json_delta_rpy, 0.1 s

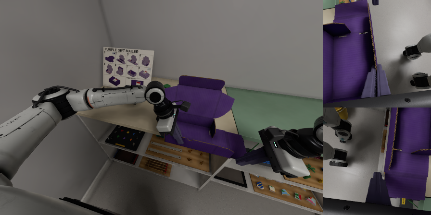R 393 -230 902, 7 28 -96, 100 -3 6, 0. L 423 7 906, -1 -42 -91, -100 2 0, 3. Base. Head 15 42. Camera 150 21 1336, 72 19 -67, 26 -97 0

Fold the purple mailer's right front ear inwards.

{"right": {"position": {"x": 0.2, "y": 18.2, "z": -0.4}, "rotation": {"roll": -1.1, "pitch": 0.3, "yaw": 0.4}}, "left": {"grip": 0.00}}
